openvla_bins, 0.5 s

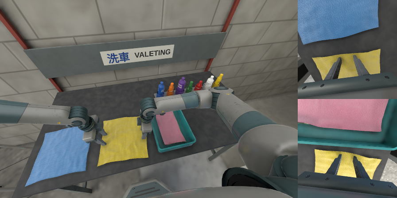R -36 211 707, -13 67 73, 15 74 -66, 47. L -266 239 683, 14 64 76, -15 -74 66, 49. Base. Head -12 48. Camera 685, 0 -67 -74

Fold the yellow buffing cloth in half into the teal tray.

128 131 131 128 128 128 93 129 130 130 128 128 128 89 128 128 128 128 128
